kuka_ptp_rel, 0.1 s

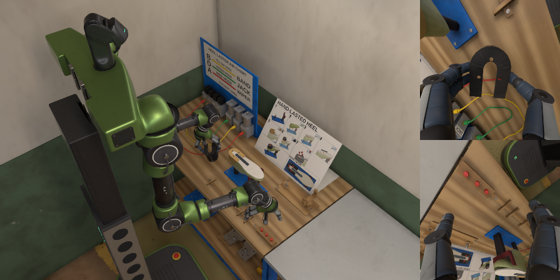R joints 10 -10 99 -7 -55 -150, 452 -271 921, 1 21 -98, -82 56 11, 126, tips 0 -75 146, 12 74 146, -12 74 147. L joints -1 5 81 -11 -110 -33, 472 212 903, 17 -17 -97, -83 50 -24, 56, tips 0 36 145, 12 -37 147, -12 -38 147. Torso joints 824. Base. Camera -202 -1108 2506, 32 62 -72, 86 -51 -6

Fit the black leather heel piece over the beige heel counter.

L: PTP_REL {A1 -1.16, A2 0.51, A3 0.06, A4 -3.08, A5 1.08, A6 -6.85}
L: GRIP(41.4)
